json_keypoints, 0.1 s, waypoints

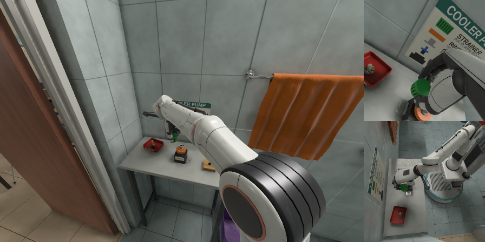R 635 336 152, 6 1 -100, 99 -10 5, 41, tips 21 33 176, 34 95 178, 9 95 178, -14 61 79, -31 59 72. Camera 31 174 586, 87 16 -46, 18 -98 0
{"arm": {"points": [628.3, 334.8, 271.8, 604.9, 339.1, 150.3, 665.1, 332.8, 153.6], "thumb": [21.3, 33.2, 176.3], "index": [34.5, 95.3, 178.1], "middle": [8.7, 94.9, 177.9], "ring": [-14.5, 60.9, 79.2], "little": [-31.0, 59.0, 72.1]}}

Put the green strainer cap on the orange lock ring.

{"arm": {"points": [595.3, 289.3, 270.8, 581.3, 291.7, 149.4, 627.3, 287.9, 152.9], "thumb": [24.3, 64.1, 168.2], "index": [31.9, 78.6, 173.7], "middle": [8.3, 81.0, 173.1], "ring": [-14.5, 60.8, 79.1], "little": [-30.3, 58.9, 72.2]}}
